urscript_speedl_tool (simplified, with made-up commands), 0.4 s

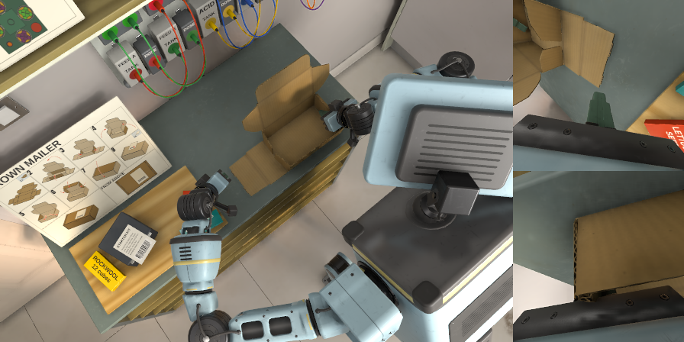R 175 1138 552, -38 78 50, -80 -1 -60, 9. L -150 1104 320, 24 77 59, -66 58 -48, 0. Base. Camera 1165, -4 95 29, 100 4 0

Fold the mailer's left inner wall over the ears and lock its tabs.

right: speedl(in_tool([0.018, -0.001, 0.010, 0.01, 0.17, 0.01]), a=5)
right: rq_move(240)
left: speedl(in_tool([0.000, 0.000, 0.000, 0.00, 0.00, 0.00]), a=5)
left: rq_move(254)
set_base([0.000, 0.000, 0.000])
